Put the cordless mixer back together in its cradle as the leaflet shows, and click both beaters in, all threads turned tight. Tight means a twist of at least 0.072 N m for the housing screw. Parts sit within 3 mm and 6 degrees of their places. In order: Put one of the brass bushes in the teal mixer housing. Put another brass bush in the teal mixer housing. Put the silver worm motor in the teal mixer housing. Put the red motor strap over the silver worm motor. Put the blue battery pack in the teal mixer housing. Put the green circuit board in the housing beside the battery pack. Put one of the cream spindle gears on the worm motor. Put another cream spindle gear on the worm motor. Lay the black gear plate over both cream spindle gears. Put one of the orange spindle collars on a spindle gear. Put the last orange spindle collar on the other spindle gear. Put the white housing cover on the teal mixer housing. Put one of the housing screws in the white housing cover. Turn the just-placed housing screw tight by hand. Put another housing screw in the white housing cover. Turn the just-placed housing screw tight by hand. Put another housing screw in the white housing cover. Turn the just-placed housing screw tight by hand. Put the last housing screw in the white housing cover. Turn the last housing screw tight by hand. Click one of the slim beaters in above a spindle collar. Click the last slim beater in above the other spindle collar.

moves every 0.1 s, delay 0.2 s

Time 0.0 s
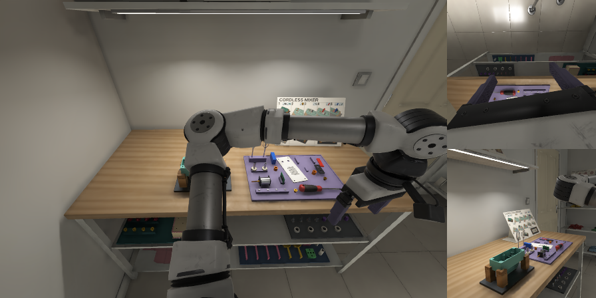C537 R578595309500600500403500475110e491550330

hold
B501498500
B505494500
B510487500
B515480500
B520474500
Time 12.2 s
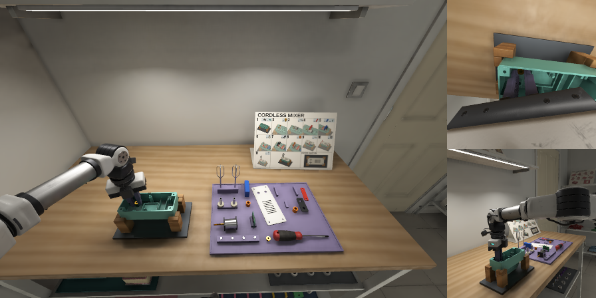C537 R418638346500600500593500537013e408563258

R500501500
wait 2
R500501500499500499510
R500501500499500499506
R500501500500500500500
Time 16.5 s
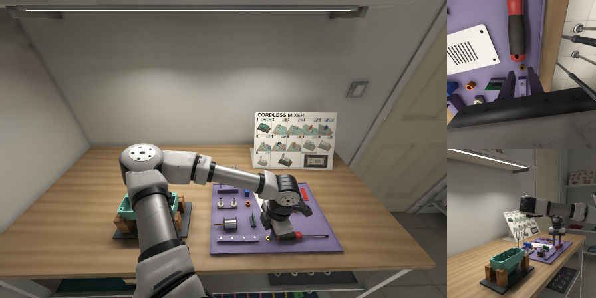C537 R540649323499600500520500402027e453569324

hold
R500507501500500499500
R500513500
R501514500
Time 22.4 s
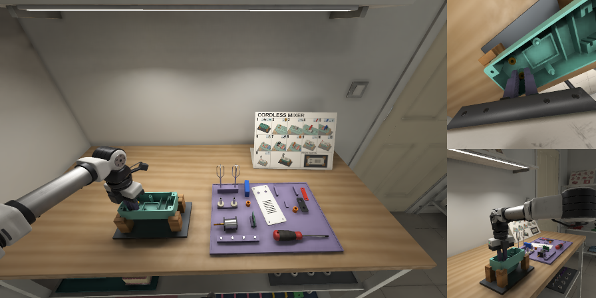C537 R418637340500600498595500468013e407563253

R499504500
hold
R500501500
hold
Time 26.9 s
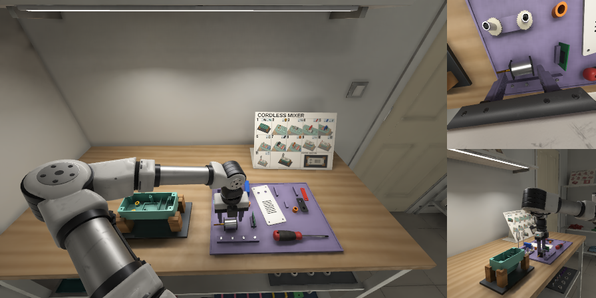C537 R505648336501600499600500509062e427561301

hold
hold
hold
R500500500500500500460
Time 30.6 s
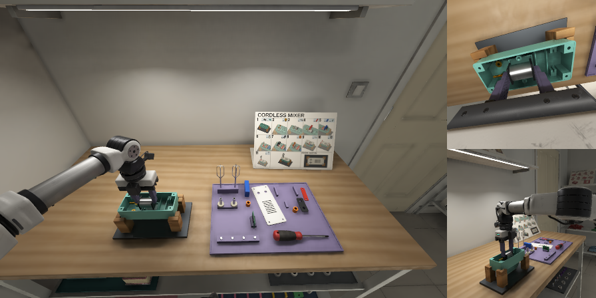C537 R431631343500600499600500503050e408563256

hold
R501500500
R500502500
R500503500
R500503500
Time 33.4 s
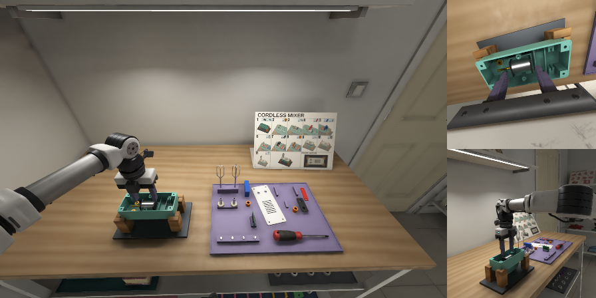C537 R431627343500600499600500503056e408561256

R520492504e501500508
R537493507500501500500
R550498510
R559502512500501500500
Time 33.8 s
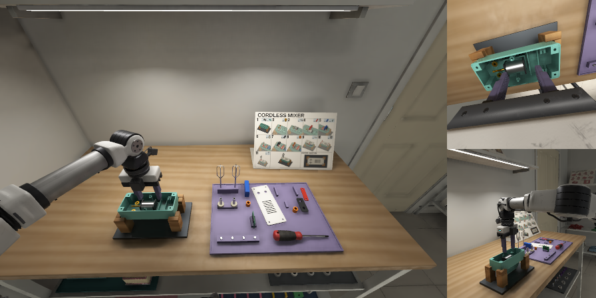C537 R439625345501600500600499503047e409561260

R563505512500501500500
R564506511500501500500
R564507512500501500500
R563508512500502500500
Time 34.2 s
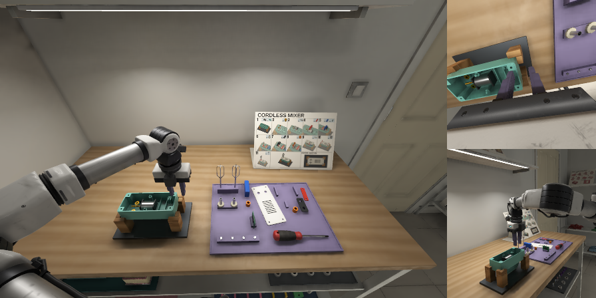C537 R465626350500600499600500501031e413559276

R563508512
R563508512500501499500
R564507512500501499500
R564508511e536507545
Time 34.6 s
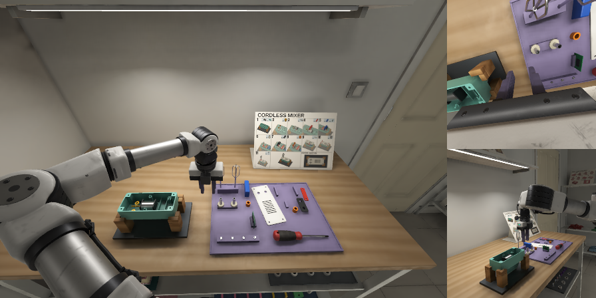C537 R488629354500600499600500499031e421558291

R563508512501502500500
R563508512
R563507512500502499500
R564507511
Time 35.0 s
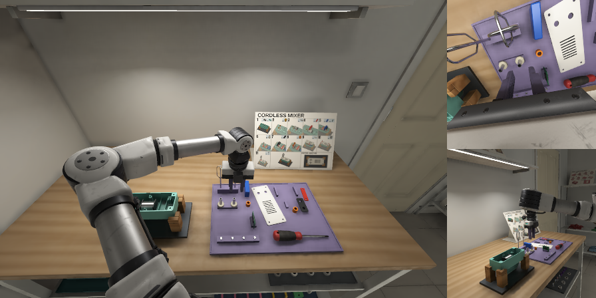C537 R515633359500600499600500497031e436561311

R564508511
R563508511501501500500
R563507512501502500500
R563508512
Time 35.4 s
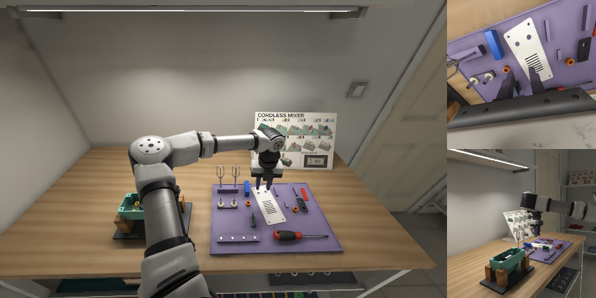C537 R542636364500600498600500496031e458564326

R563510512500501499500
R562512512500501499500
R560515511
R554520510501501500500
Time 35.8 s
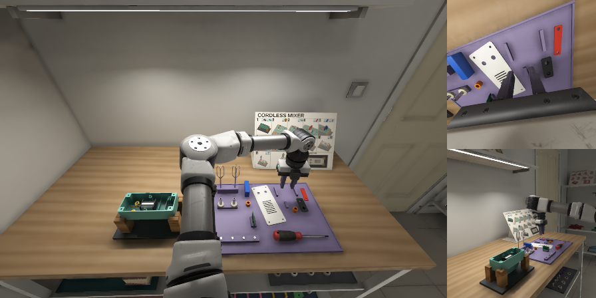C537 R572641370500600498600500493031e490570335

R545524509
R528522506
R512518504
R502510503
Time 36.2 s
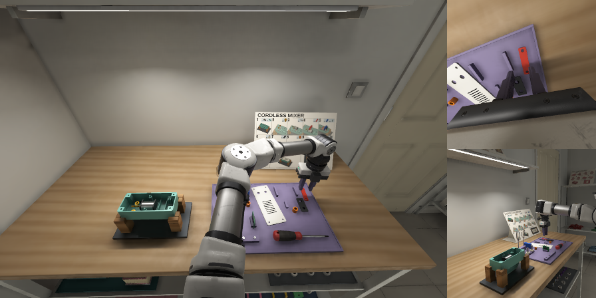C537 R590649373500600498600500493031e508575335

hold
hold
R500499500
hold
hold
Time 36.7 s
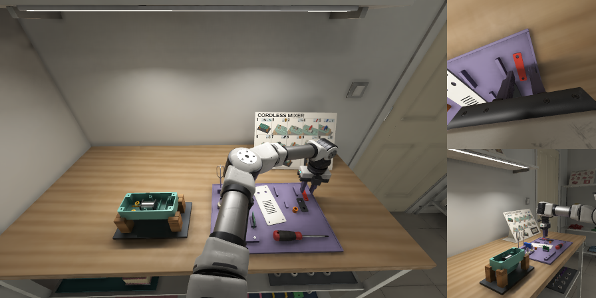C537 R591652374500600499600500493031e512578334

R499507501
R498514501
R499515501
R499511501
R500506500
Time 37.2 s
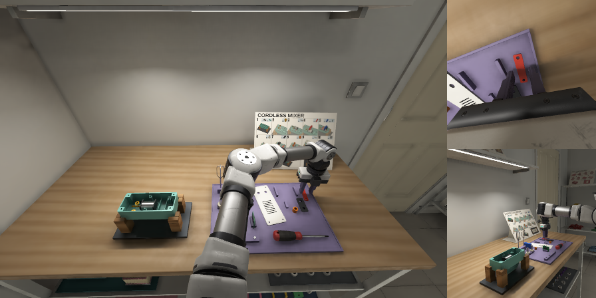C537 R591656374500600499600500492031e512580334

hold
hold
hold
hold
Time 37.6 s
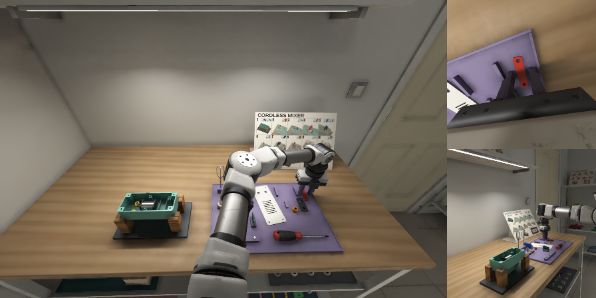C537 R591658374500600499600500492031e512581334

R500501500
hold
hold
hold
R500500500500500500470
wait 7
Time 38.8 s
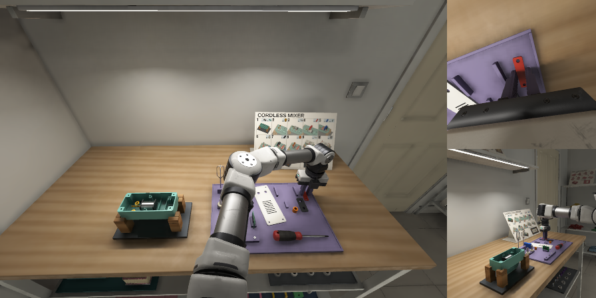C537 R591658374500600499600500492017e512581334

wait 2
R495491499
R487482498
R469477495
R452479491
R441481489499499500500
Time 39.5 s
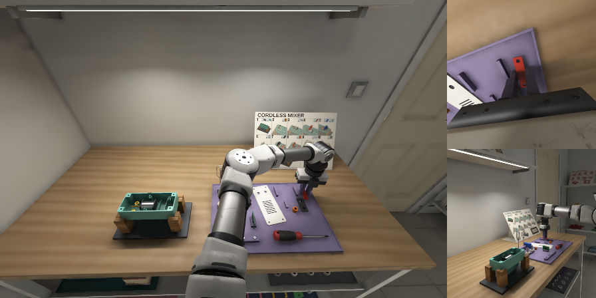C537 R587653374500600500600500492017e504577335

R437483488
R435485488499499501500e437487490
R434486488499498501500e438488485
R434486488e439488480
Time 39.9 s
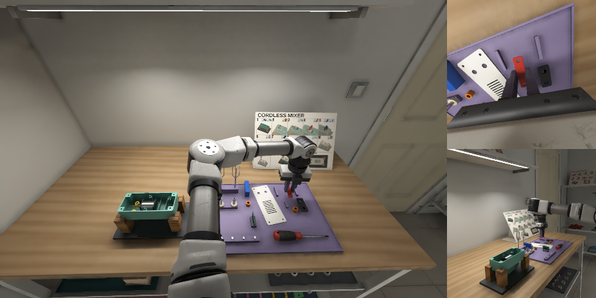C537 R562645369500600500600499493017e477570333

R434487487500499500500
R434487487500499500500
R434487488499498501500
R434487488
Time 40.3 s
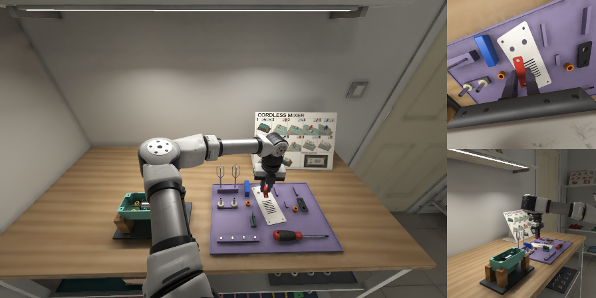C537 R538640364500600500600500495017e458566326

R435487488499499500500
R435487488500499500500
R434487488500498500500
R435487488
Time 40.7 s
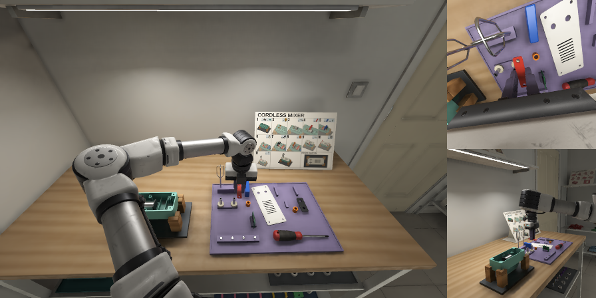C537 R508634358500600499600500498017e432560306

R435487488
R435487487500499501500
R435487487500498501500
R435488488
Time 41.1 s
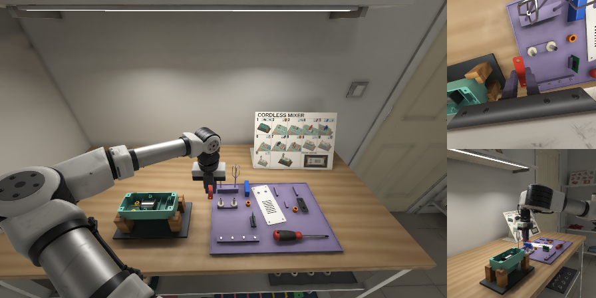C537 R484629354501600500600499499017e420558290

R435489488499499500500e484503457
R435492488499499500500
R436496488
R446504490500499501500
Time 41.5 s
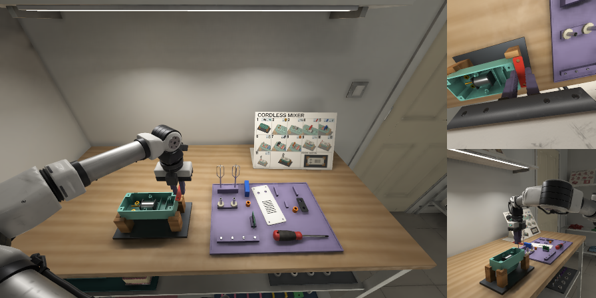C537 R456624348501600500600499501017e412557270

R459511492
R476514496
R490513498
R497508500
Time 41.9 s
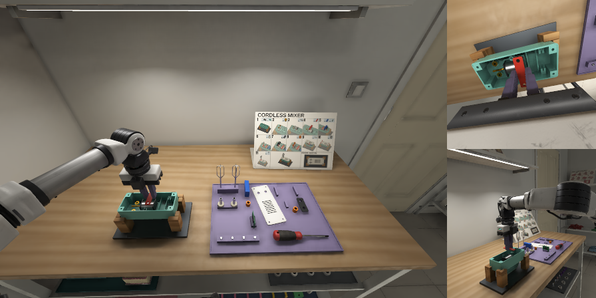C537 R433625344501600499600499502017e408560258

hold
hold
hold
R501500500
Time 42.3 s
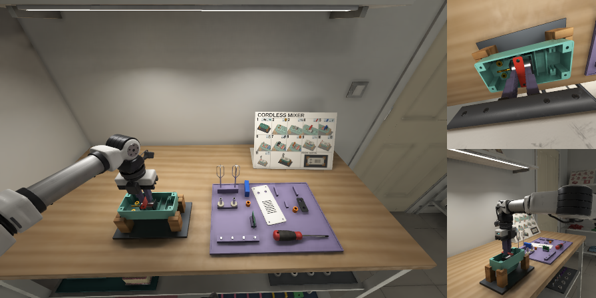C537 R431628343500600499600500502017e408561257

R501502500
R500503500
R500504500
R500504500
R500504500
R500505500501500500500
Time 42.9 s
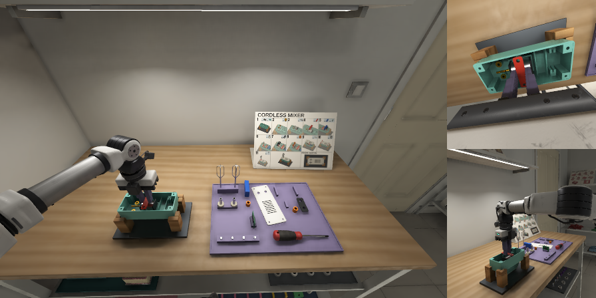C537 R431629343500600499600500502017e408562257

R500505500
R500504500
hold
hold
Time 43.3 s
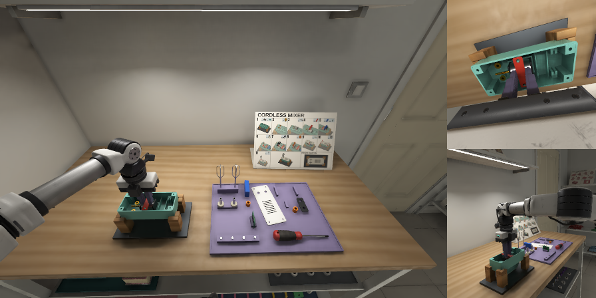C537 R431631343500600500600500502017e408563256

R500501500500500500510
R500501500500500500506
hold
hold
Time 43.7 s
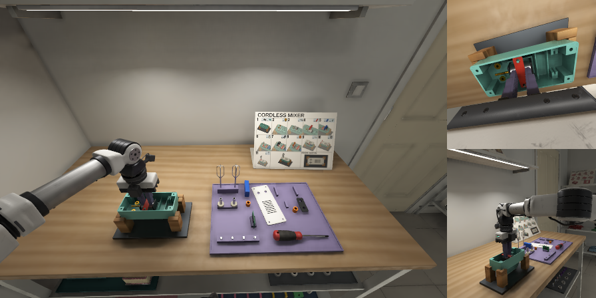C537 R431632343500600500600500502023e408563257

R500499500
R500495500
R500490500
R500488500
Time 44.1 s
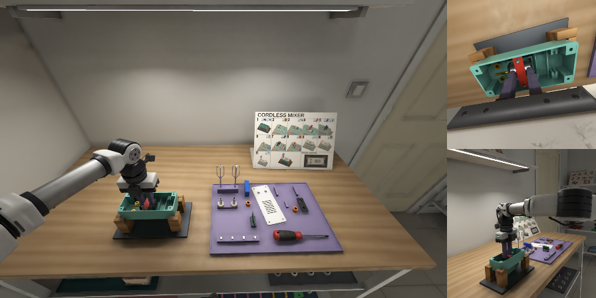C537 R431631343500600500600500502023e408563256

R500489500
R500493500
hold
hold
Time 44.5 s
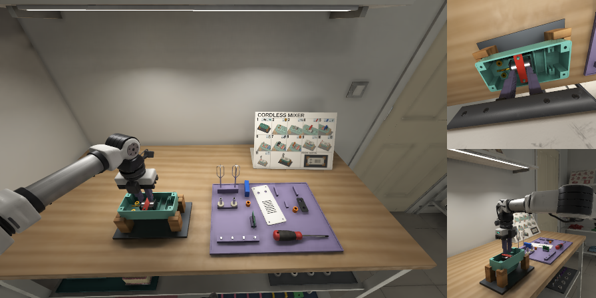C537 R431627343500600500600500502023e408561256

hold
R506491501501500500509
R515482502502500500500
R534484504504501500500
R553494506507501499500
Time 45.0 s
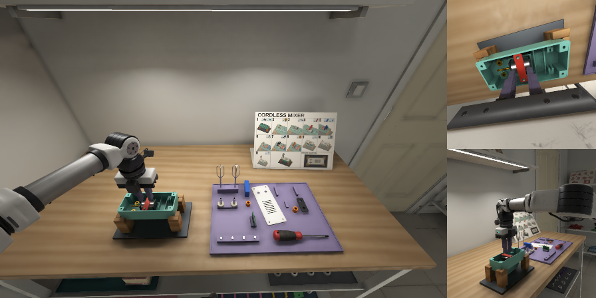C537 R432625343500600501600500502023e408560256

R564505507509501499500
R565512508510501500500
R565515511511501500500e505506530
R565516515511501499500
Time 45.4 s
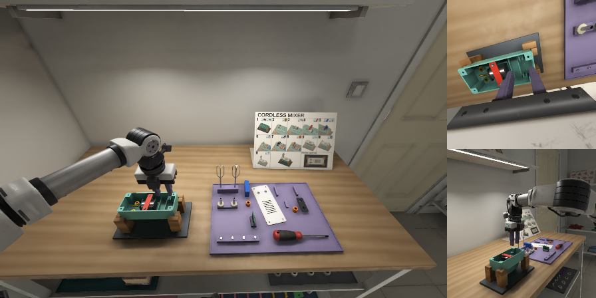C537 R451622346501600510600499501032e409557260

R564516520512502499500
R563516523512502500500
R562515526512501500500
R560515530512501499500
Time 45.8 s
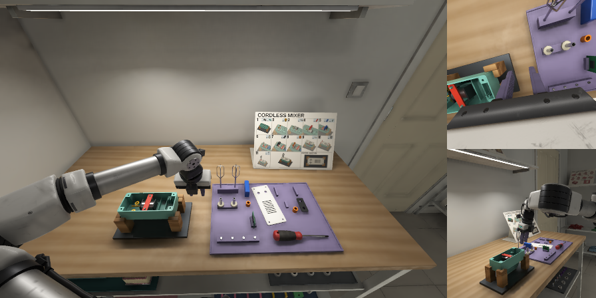C537 R478629352501597526600499499032e413559276

R559515533512501499500
R557516534511501500500
R554517533509501500500
R547518532508501500500
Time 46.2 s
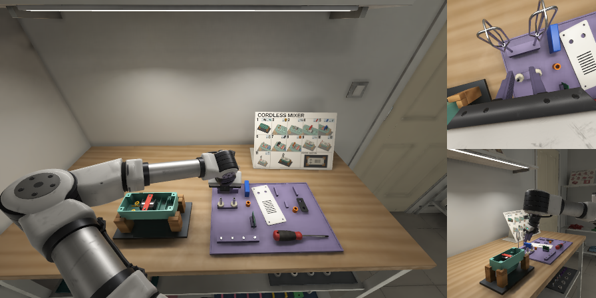C537 R504635364501591541600499498032e425563299

R532518524506501500500
R517516516
R506509509
R501503503501500500500
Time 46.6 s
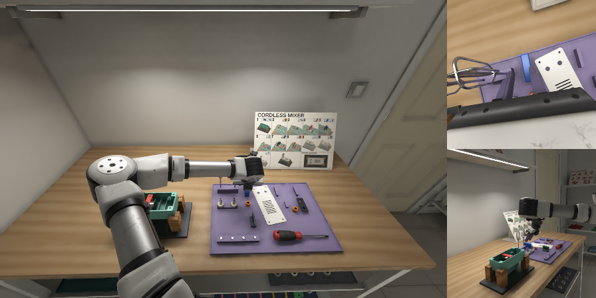C537 R524644377502586551600500496032e441572317

hold
hold
hold
hold
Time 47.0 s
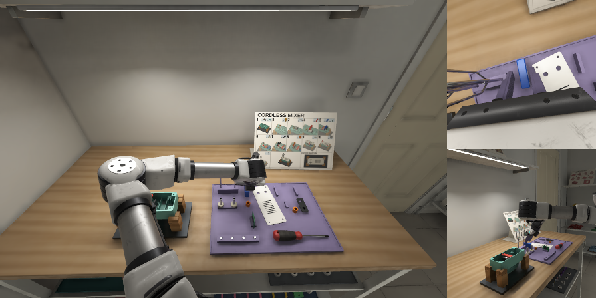C537 R525645378502585552600500496032e442572318

R501508499
R502515499
R502516499
R501511500
R500505499
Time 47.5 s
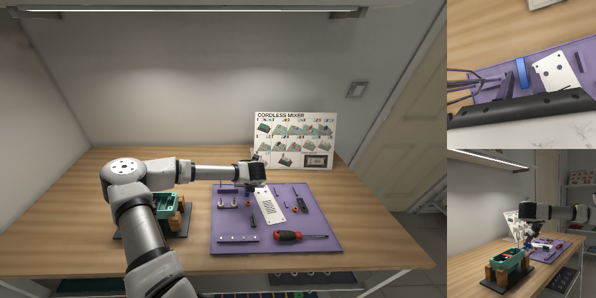C537 R525648378502585552600500496032e442574318

hold
hold
hold
R500500501500500500468
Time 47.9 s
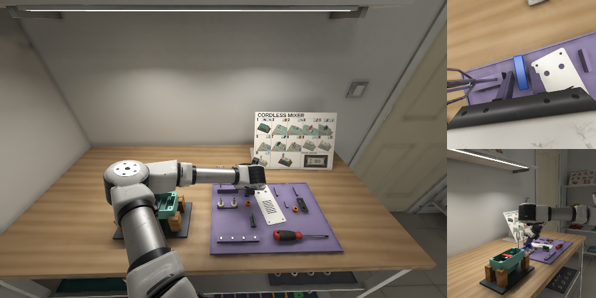C537 R526651378502585552600500496032e442576318

hold
R500500500
hold
hold
hold
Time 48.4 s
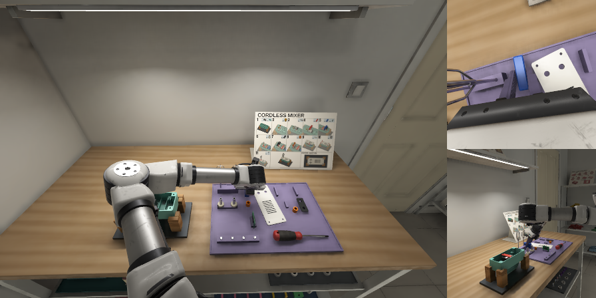C537 R526651378502585552600500496020e442576319

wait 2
R500489498
R500477494
R500461487500499500500
R498450481
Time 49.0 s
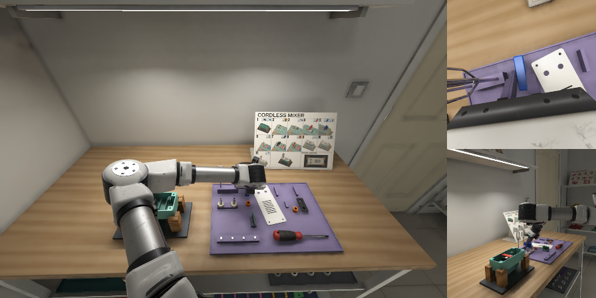C537 R526648377502585552600500496019e442575318

R491446475500499500500
R482449471
R467460468500499500500e470473462
R455473467
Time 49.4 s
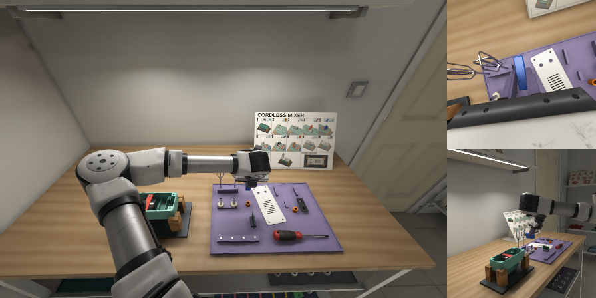C537 R523628369502585552600500497019e438565313

R447486467499498500500
R443494469
R440498472
R438498476500499500500
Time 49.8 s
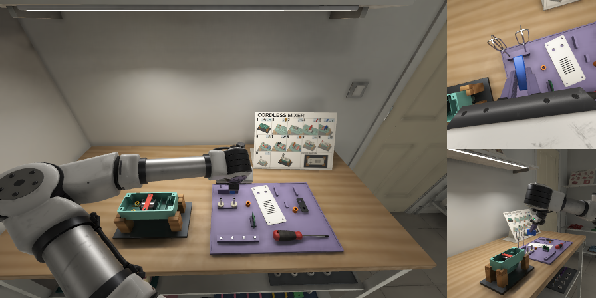C537 R504618355501585552600500499019e423557294

R437499480500498500500
R436499485500498501500
R435499491
R435499496500499500500e497510441
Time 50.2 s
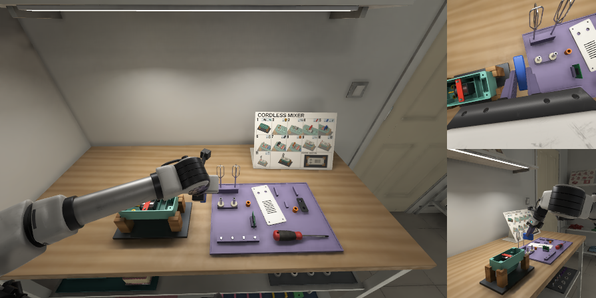C537 R479617345500585552600499501019e409561262

R435502498500498500500
R439508499
R457519500
R477527500
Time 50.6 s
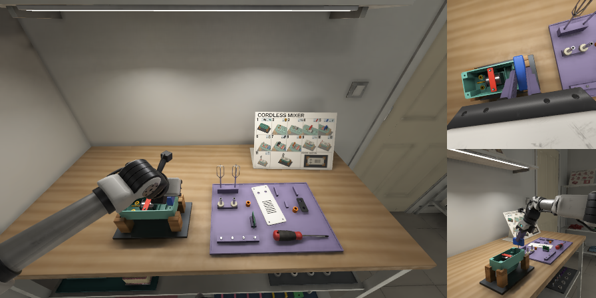C537 R451617343499585552600499503019e407566237

R492525500
R498516500
R500508500
hold
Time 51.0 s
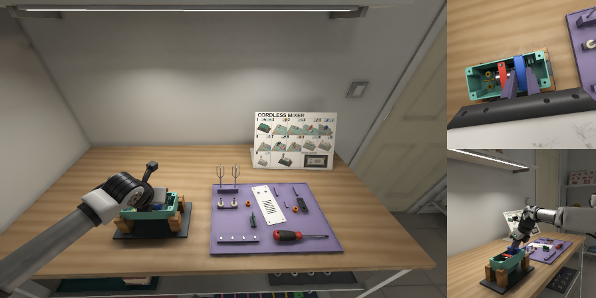C537 R442628343499585553600500503019e407574230

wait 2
R501500500
R502501500
R502502500501501499500
R501503500
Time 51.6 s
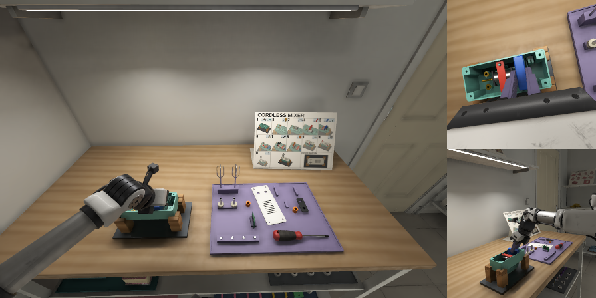C537 R443629343499585552600500503019e407574230

R500504500
R500504500
R500504500
R500504500
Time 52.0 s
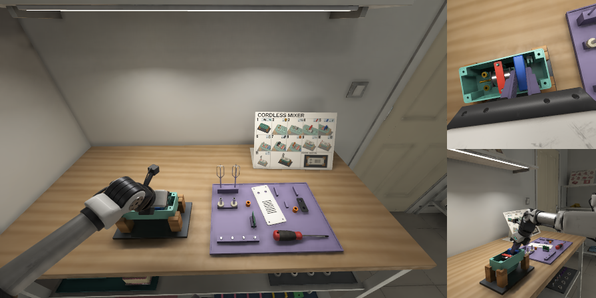C537 R443630343500585553600499502019e407576230

R500505500
R500505500
R500504500
R500504500
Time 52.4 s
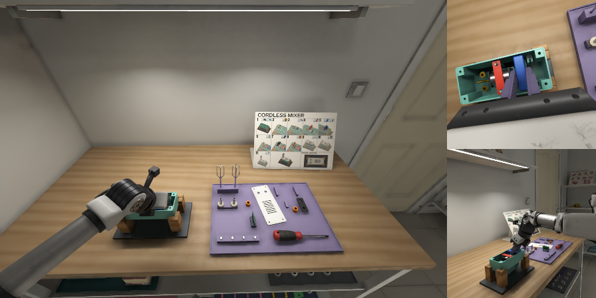C537 R443632343500585553600499502019e406577230

R500504499
hold
hold
hold
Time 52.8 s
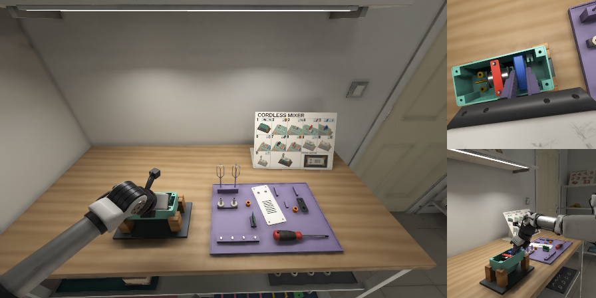C537 R443634343500585553600499502019e406578230

R500501500499500500510
R500501500499500500503
R500499500
R500493500
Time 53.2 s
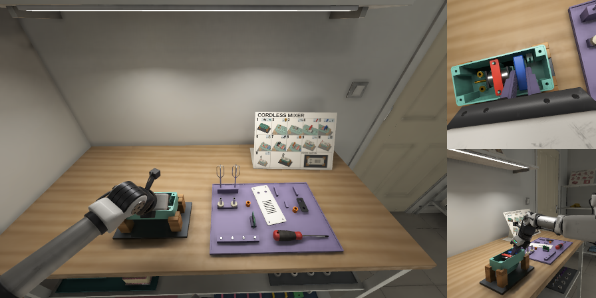C537 R443634343500585553600499502023e406577230

R500486501
R500483500
R500484500
R500490500
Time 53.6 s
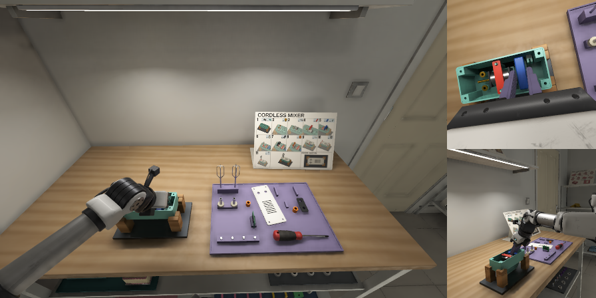C537 R443629343500585553600499502022e407575230

hold
hold
hold
R510495500499500500492
R523492499498500500500
